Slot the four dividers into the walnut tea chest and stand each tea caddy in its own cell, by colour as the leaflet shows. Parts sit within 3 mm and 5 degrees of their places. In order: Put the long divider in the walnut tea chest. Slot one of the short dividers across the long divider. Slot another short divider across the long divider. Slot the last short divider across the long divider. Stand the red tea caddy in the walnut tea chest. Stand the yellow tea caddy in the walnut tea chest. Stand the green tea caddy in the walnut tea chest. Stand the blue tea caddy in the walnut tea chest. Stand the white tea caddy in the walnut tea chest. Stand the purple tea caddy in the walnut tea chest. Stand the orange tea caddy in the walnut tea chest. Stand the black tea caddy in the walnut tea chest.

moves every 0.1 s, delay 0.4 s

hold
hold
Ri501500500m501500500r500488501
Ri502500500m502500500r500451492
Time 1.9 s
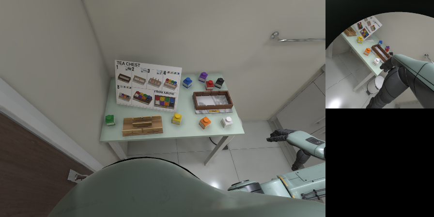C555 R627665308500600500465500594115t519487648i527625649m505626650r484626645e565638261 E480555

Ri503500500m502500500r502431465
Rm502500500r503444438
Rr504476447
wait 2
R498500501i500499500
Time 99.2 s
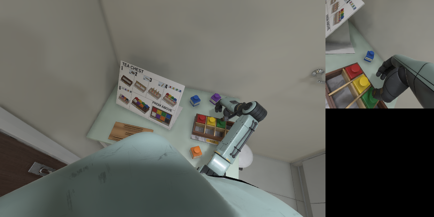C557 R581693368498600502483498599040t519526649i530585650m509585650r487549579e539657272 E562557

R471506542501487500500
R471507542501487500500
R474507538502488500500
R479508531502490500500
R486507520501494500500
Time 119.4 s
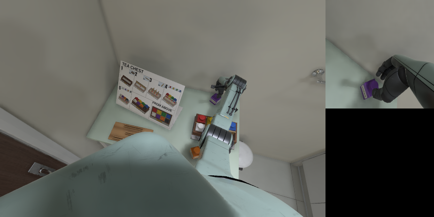C557 R589699411501600503520497598039t520527649i531585650m508585650r487548580e546635303 E562557

R500515500
R500514500t500502500i500497500m500497500
R500510499t500505500i500494500m500494500
Rt500505500i500494500m500494500
Rt500505500i500494500m500494500
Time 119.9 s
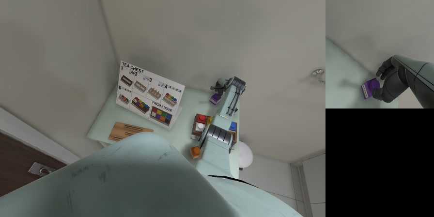C557 R589702411501600503520497598039t520527649i531585650m508585650r487548580e546635303 E562557

R500500500t500505500i500494500m500494500
Rt500500499i500498499m500498499
Rt500505499i499498499m500498499r500500499
Rt501510498i499497499m500497498r500500497
Rt501512498i499495499m500495498r500500496
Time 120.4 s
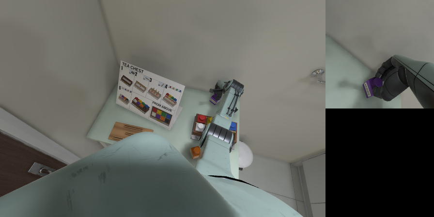C557 R589706411501600503520497598027t520532649i531578651m508578651r487548580e547634304 E562557

R500498499r500500496
R499490498500499500500i499493498m499494498r500500497
R499480496r500500497
R497472490500497500500r500500497
R494469483500495500500m500495498r500501497
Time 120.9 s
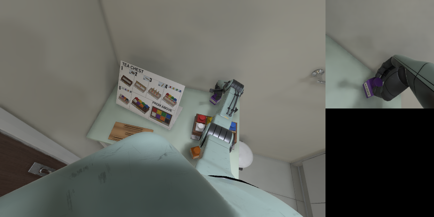C557 R589706411501600503520497598026t520533649i531578650m508578650r487549577e547634304 E562557

R493474481500495500500i500494499r500501497
R494482483499496501500
R497492489499497501500t500511497r500501497
hold
R500500500
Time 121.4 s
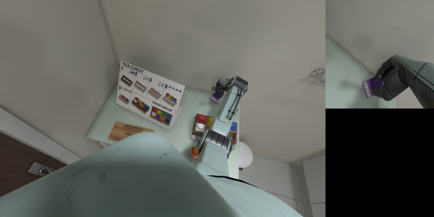C557 R587695406501600504515496599025t520533649i530577650m508577650r487549572e545640298 E562557

Rr499502499
hold
hold
R498494494500499500500
R496488487500497500500
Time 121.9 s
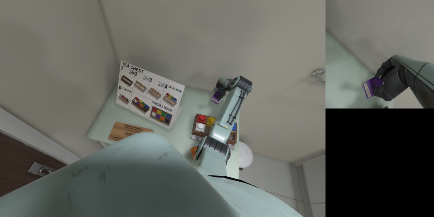C557 R586691402501600504511496599025t519533649i531577650m508577650r487550568e544643295 E562557

R493486479500494500500
R490488472500492500500
R488491466499491501500
R488492463499491501500
R487493460499490501500
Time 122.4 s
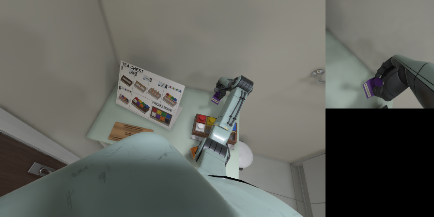C557 R585688399500600504509496600025t519533649i531577650m508577650r486552567e543644293 E562557

R485494457499489501500
R484494455499488501500
R484495453499488501500
R485497453499488501500
R485500456498488501500
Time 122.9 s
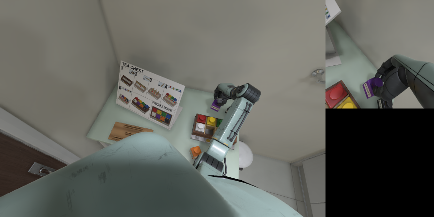C557 R579683381500600504493496600025t519533649i531577650m508577650r486552567e540653281 E562557

R488504465498490501500t502511497i498494498
R491508475499493501500
R496507486499496501500
R499504496
R500502500
